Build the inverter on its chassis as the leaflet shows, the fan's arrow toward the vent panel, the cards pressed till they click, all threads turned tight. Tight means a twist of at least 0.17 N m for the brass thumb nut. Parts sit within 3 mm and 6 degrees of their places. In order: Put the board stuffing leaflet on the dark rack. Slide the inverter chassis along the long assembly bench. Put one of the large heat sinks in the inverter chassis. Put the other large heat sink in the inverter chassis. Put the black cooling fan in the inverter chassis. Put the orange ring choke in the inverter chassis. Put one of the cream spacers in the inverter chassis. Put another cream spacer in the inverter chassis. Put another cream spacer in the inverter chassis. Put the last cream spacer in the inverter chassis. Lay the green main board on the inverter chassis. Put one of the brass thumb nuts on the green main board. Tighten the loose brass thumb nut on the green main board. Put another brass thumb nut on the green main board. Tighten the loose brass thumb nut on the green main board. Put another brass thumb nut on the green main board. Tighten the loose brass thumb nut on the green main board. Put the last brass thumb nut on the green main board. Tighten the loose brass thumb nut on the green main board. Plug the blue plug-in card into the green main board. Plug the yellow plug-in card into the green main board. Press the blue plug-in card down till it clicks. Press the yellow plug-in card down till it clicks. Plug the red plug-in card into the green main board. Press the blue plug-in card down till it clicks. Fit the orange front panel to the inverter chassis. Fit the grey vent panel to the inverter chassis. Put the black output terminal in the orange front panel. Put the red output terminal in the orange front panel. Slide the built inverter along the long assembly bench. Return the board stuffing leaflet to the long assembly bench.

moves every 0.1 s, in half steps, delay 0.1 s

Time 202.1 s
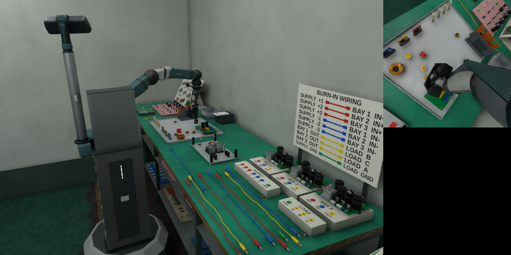C519 R504636742524580445469560574000t558548614i520546619m506535574e432571699

B489500504
B498500497
B501500487
B501500474
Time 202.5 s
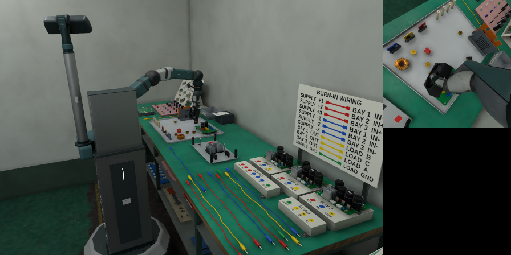C519 R506636737524580445469560574000t558548614i520546619m506535574e434571693

R502500496 B500500462
B500500451
R500500498 B500500441
R500498498 B500500433
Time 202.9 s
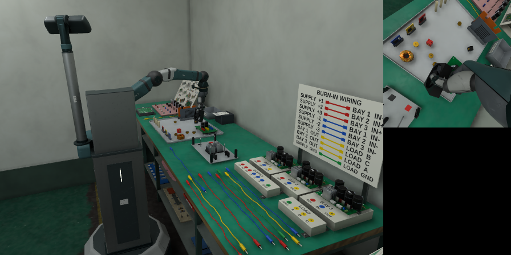C519 R517636721517580442478560577000t558548614i520546619m506535574e442571685

R500498498 B500500427
B500500423
B500500421
B499500420
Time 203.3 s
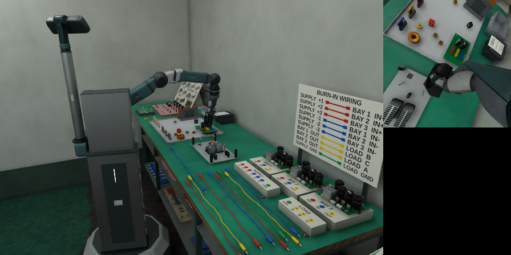C519 R531636694506580440493560580000t558548614i520546619m506535574e449571675

B499500421
R500500498 B500500425
B500500432
R500498502 B500500439
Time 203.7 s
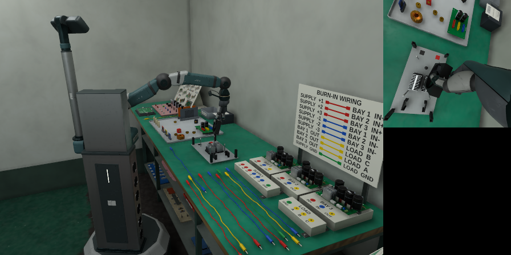C519 R540636658492580440511560579000t558548614i520546619m506535574e456571658

R500498502 B500500448
B500500458
B500500470
R500500502 B500500482
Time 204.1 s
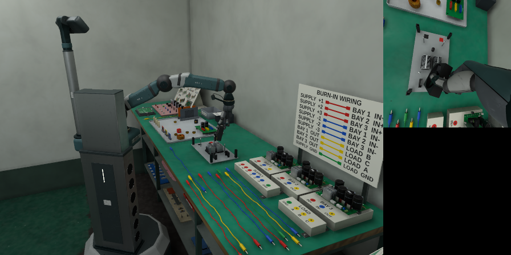C519 R541636633483580442524560576000t558548614i520546619m506535574e458571646

hold
R500500504
hold
hold
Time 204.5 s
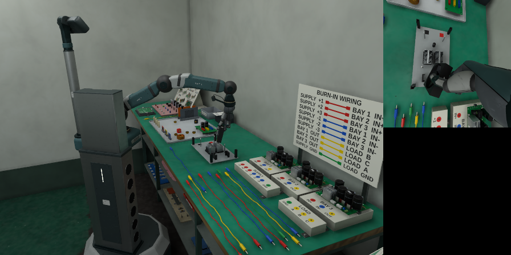C519 R541636628481580443526560576000t558548614i520546619m506535574e458571644

hold
R498506496500512500500
R495512492500524498500
R493520487500536498500
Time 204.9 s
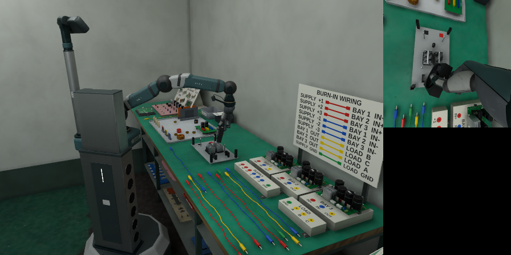C519 R541637628478580444530560574000t558548614i520546619m506535574e458571643

R491522485500546498500
R491526483500550498500
R491526483500550496500
R489526483500552496500
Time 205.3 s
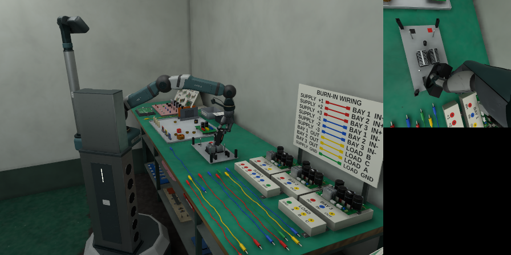C519 R539641625464581453551559563000t558548614i520546619m506535574e458571642

R487526483502552496500
R489526481502550496500
R489524483502548496500
R491520483502542496500
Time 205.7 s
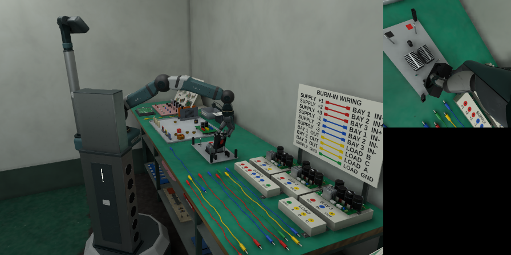C519 R536647622452582469572557540000t558548614i520546619m506535574e456569639

R493518487502536498500
R495512492502526498500
R496508494500516498500
hold
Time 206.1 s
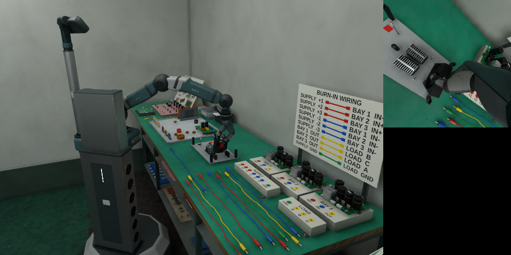C519 R534651620447583484581556519000t558548614i520546619m506535574e455568637

R498500500
R500498502500500500500
hold
R500500500
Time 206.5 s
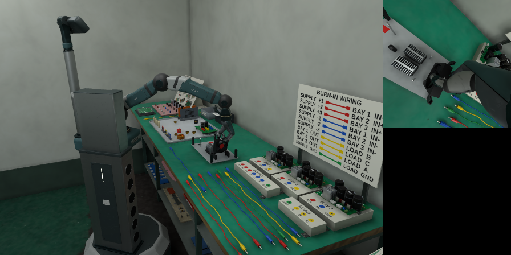C519 R534651620447583485582555517000t558548614i520546619m506535574e455568637

hold
hold
hold
R498498498500504498500
R498500498500508496500
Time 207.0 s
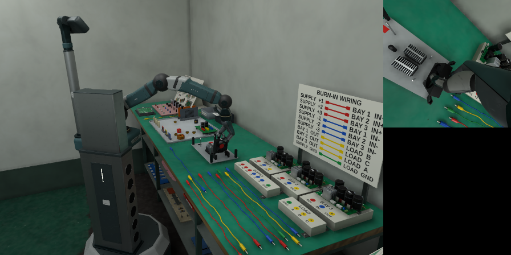C519 R534652620447583485582555517000t558548614i520546619m506535574e455568637

R496500498500510494500
R496500498500510494500
R496498496500508494500
R496500496500508494500
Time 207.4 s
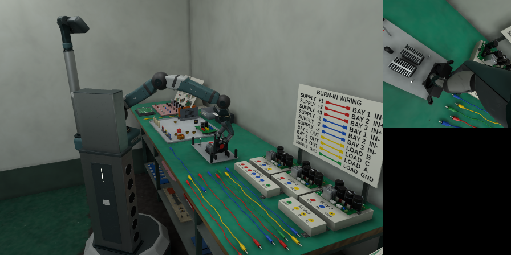C519 R533652619449585489584552511000t558548614i520546619m506535574e453565636

R496504498500508494500
R498504498500506496500
R498504500
hold
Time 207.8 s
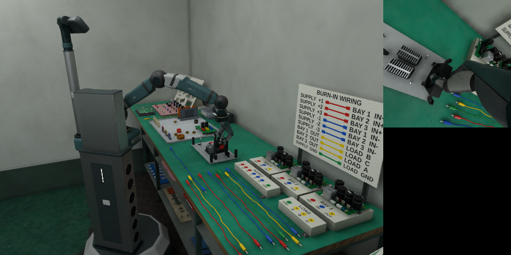C519 R533652619451587491587549507000t558548614i520546619m506535574e452563636

R500506500
R500512500
R500514500
R500512502
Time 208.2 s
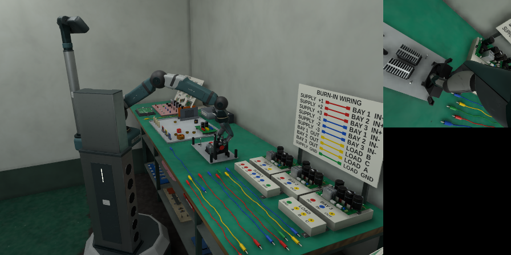C519 R533654619451587491587549507000t558548614i520546619m506535574e452564636

Rt488506502
R500502500t488508501i500496498
Rt489509501
Ri501496497
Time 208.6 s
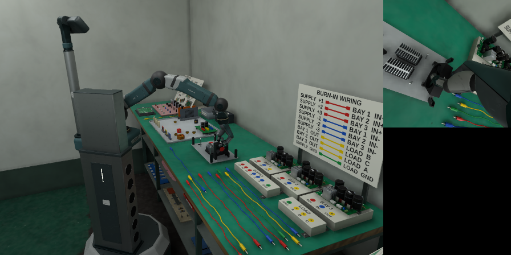C519 R533656619451587491587549507000t557550614i519548620m506535574e452564636

R500502504t491506501
R501516510t491502503
R503530516500498500500
R501534514
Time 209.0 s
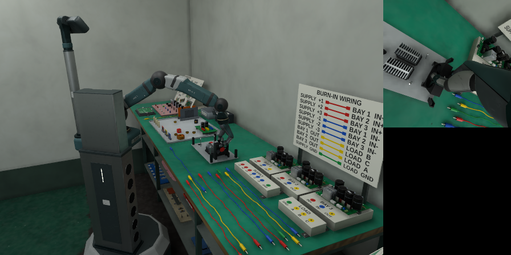C519 R533656619452587491587549507000t558551613i520548619m506535574e453565636

R497530508
R498516504500500500500
hold
hold
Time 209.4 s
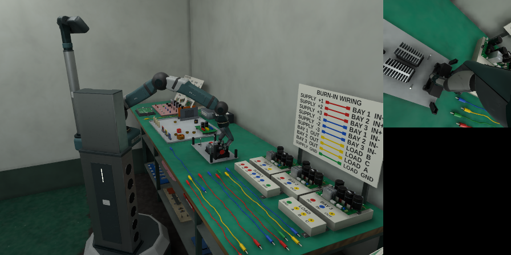C519 R533661621452587490587549508000t560548614i520545618m506535574e454566637

Rt504490502i500501500
Rt510479501i500501500
Rt504480504
Rt506480501
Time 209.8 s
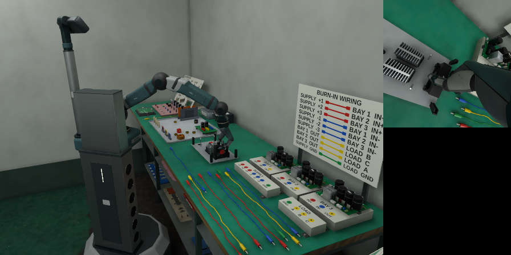C519 R533662621452587490587549508000t564541615i520545617m506535574e454566637

Rt509486496i500499500
Rt506497496i500499500
Rt502502498
Rt498506500
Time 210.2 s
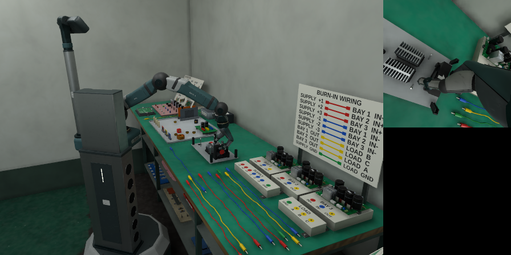C519 R533662621452587490587549508003t573522613i520546618m506535574e454566637

Rt498506500
Rt498505500
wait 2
R500480496t498502501
R500462494t497503501
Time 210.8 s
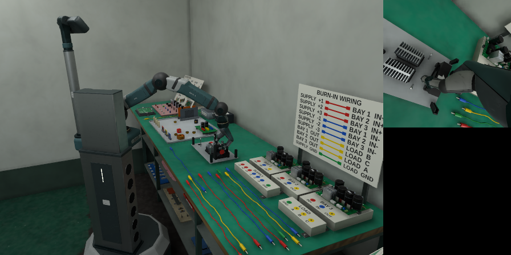C519 R533662621452587490587549508000t570530613i520545617m506535574e454566637

R500456496
R500468500t498502500
R500482500
Rt499501500
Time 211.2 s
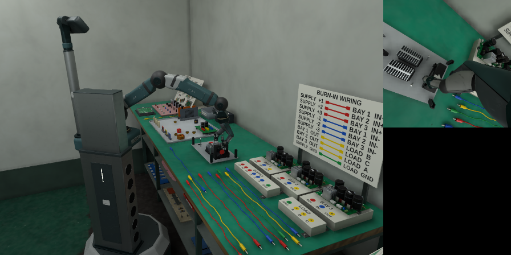C519 R533654621452587490587549508000t567533614i520545617m506535574e452564637

R500498500
hold
Rt501501499i500501500
Rt498496503i500508505m500501505
Rt486481509i501525510m499505521
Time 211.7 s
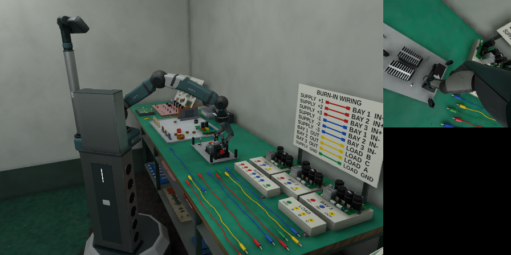C519 R533653621452587490587549508000t567533614i520547619m506535575e452564637

Rt472466510i501543509m499530543
Rt460461506i501550502m498559545
Rt461471501i500536497m499559530
Ri500519496m499540509
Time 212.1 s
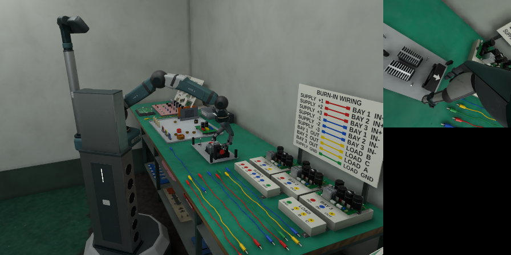C519 R533653621452587490587549508083t528494625i521600626m504584626e452564637

Rm500522500
hold
hold
hold
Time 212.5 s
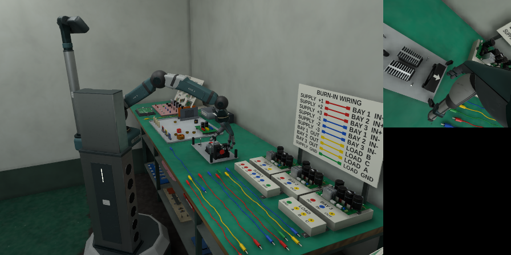C519 R533653621452587490587549508096t516488623i521604625m504605626e452564637

R496478504t499511501i500491500m500491499
R491454513500500498500i500488500m500488499
R473446540498498494500t499514501i500488500m500488500
R455454567499496490500t500508500
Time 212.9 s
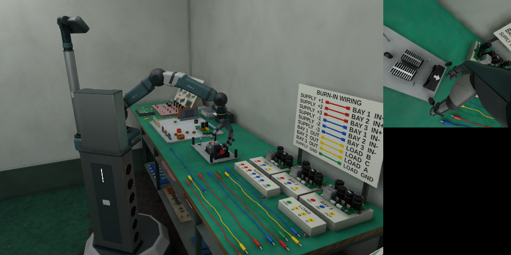C519 R531646624454588490588547508079t515499624i521592625m504595625e448558639

R442472586499494486500t500514501i500493501m500495501
R436488592501494486500t500503500i500496500m500495500
R434498596501492486500t500501500m500495500
R435500598501490486500t501515498i500490499m500494499
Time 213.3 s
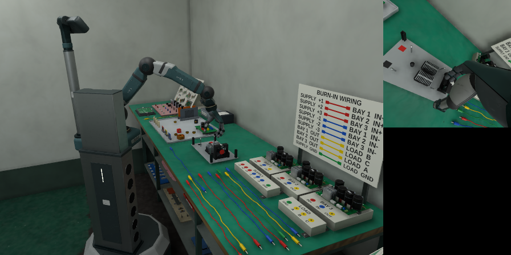C519 R520643640462592488591539512065t515508625i521587626m504590625e436547646

R435498598503490486500t500499500i500499500m500499500
R435498598503488486500i500502500
R433500598505486486500m500501500
R433500600505486486500
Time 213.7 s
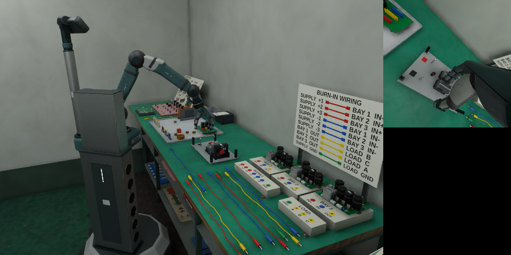C519 R507643660474596487594528521062t515509625i521585625m504587625e421538653

R435498600507486486500
R435498600507484488500
R435500600509482489500
R433500600509482489500
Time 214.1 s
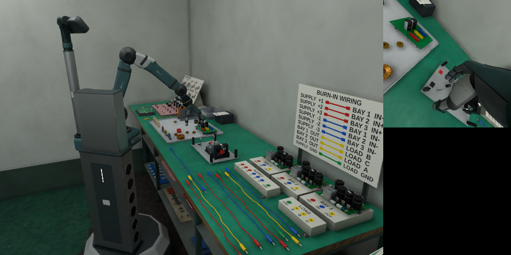C519 R492643682486598489593516534065t515507625i521587625m504587625e406532657

R433500600511480489500
R435500600511480489500
R435510600513480489500
R438526592513480491500
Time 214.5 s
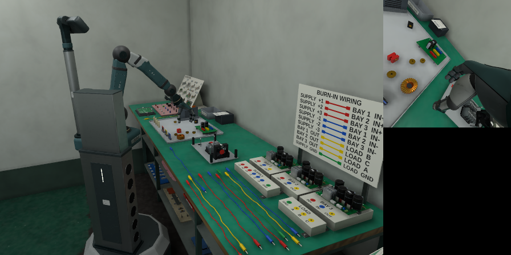C519 R481643700495600494588507546065t515507625i521587625m504587625e399531657

R453554569508486495500
R473580546506492498500
R486588525504496500500
R493576512
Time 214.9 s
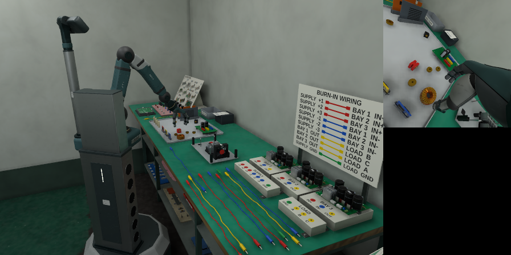C519 R473656712499600499584501554065t515507625i521587625m504587625e404533663

R496554504
R500534502
R500518500
hold
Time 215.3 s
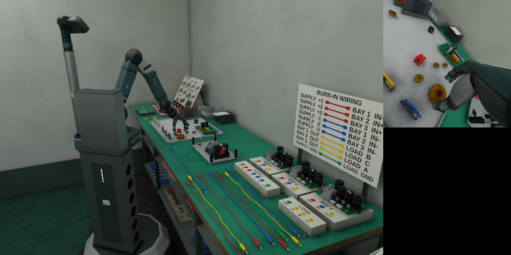C519 R472666713499600500584501555065t515507625i521587625m504587625e413537669

hold
hold
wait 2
R502514500500500498500
R504530498
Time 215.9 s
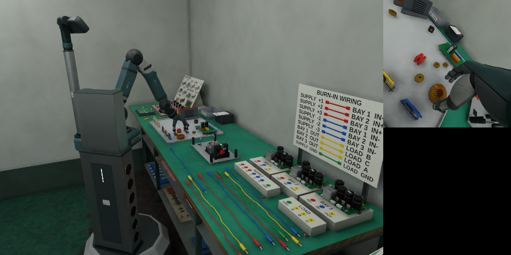C519 R472666713499600500584500555065t515507625i521587625m504587625e414537670

R504536498
R504534500
R500528500
R500520500
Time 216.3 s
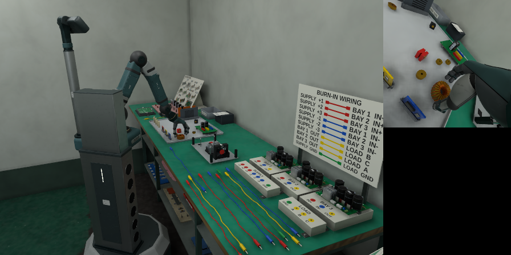C519 R473673712500600500584500555065t515507625i521587625m504587625e420540673

R500510500
hold
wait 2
Rt500503499i500495500m500495500
hold
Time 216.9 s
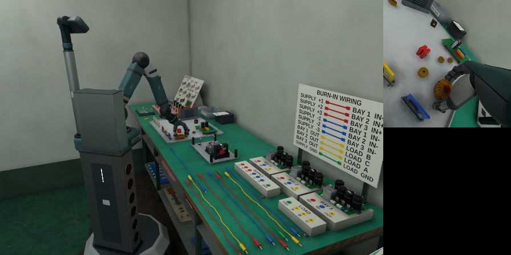C519 R473676712500600500584500555065t515507625i521587625m504587625e422542675

Rt500504499i500495500m500495500
Rt500505500i500495500m500495500
Rt500505500i500495500m500495500
Rt500501500i500495500m500495500
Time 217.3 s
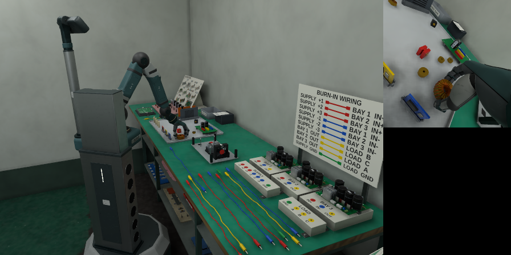C519 R473676712500600500584500555055t515511624i521581625m504581625e422542675

Rt500499500i500495500m500495500
Rt500506500i500497500m500499500
Rt501521498i500490499m500496499
Rt502533494i499484497m500493498
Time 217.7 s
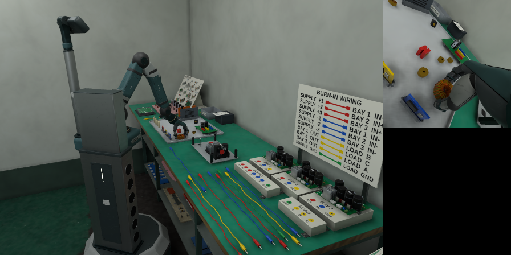C519 R473676712500600500584500555050t515512624i521577625m504577625e422542675

Rt503534492i499481495m500490497
Rt503534491i499478495m500487497
Ri499477494
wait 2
R500492500
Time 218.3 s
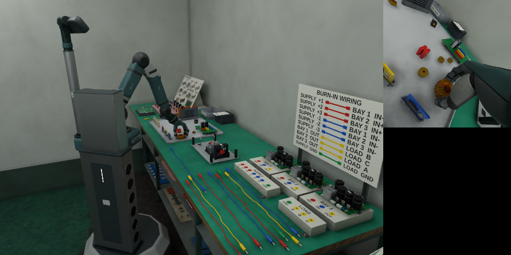C519 R473675712500600500584500555047t515515624i521577625m504578625e422542675

R500482500
R500464500
R500446498
R507422492500502500500
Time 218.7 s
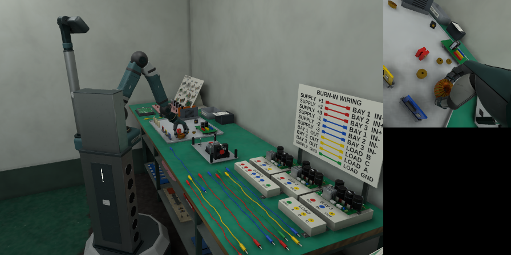C519 R473671712500600500584500555047t515515624i521577625m504578625e416538671

R519410481500506500500
R545430459500514500500
R568460438500522500500
R583484427500526500500
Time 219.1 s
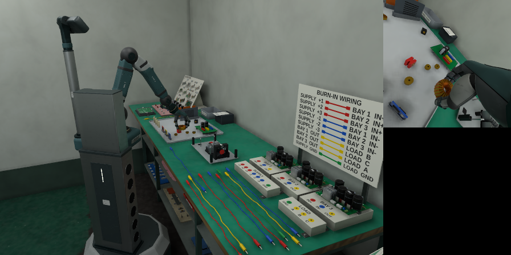C519 R477656708501600500587500550047t515515624i521577625m504577625e408534664

R585494421500526500500
R584500417500526500500
R586500417500526500500
R586500417500524500500
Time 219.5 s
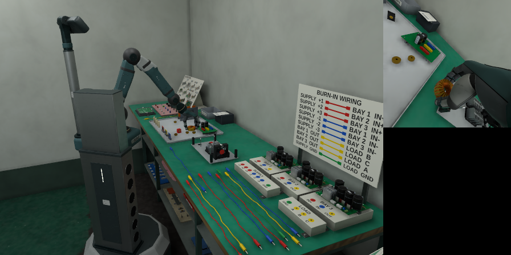C519 R496654691500600500595500531047t515515624i521577625m504577625e416536660

R586500417498522498500
R584506417498520498500
R579514423500518498500
R562530440500514498500
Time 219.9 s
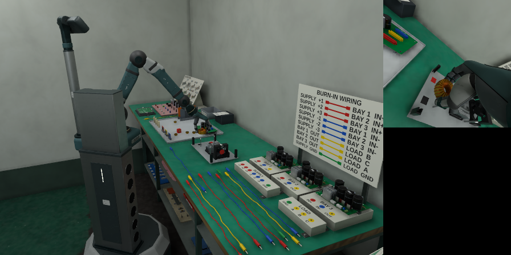C519 R511655677500600500599500517047t515515624i521577625m504577625e423539658

R541542459500508498500
R522542475498504500500
R509530487
R502516496
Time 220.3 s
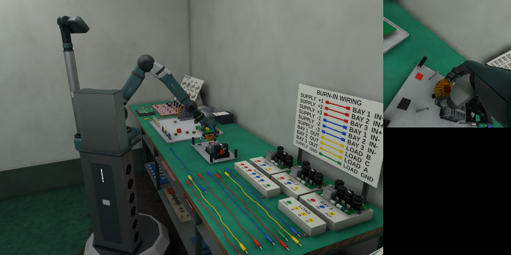C519 R521662668500600500600500510047t515515624i521577625m504577625e433544656

R498504500500500498500
hold
hold
hold
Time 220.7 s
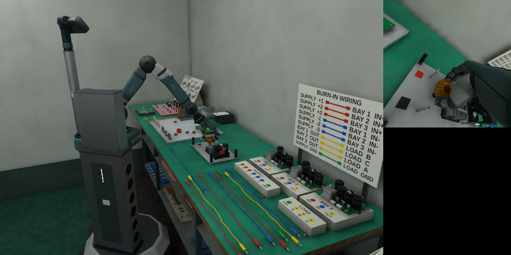C519 R521664668500600500600500510047t515515624i521576625m504577625e435545656

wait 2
R500504498500502500500
R500510498
R500514498
R500514498
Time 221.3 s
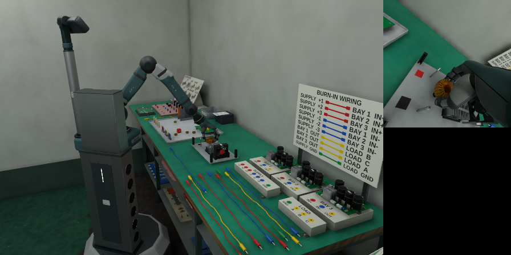C519 R521666668500600500600500509047t515515624i521577625m504577625e436546656

R500514500
R500512500
Rt502534491i499478495
hold
